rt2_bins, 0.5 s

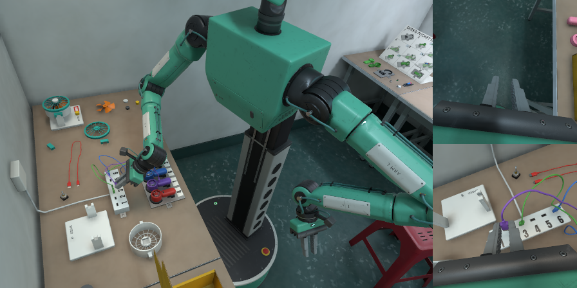R 488 -237 135, 59 -37 -71, -52 -85 1, 14. L 166 438 193, 20 51 -84, 93 -37 -1, 22. Base. Camera 795 531 1126, -54 -49 -69, -73 67 9

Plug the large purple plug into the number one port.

0 142 137 88 110 102 169 255 128 128 128 128 128 128 204 128 128 128
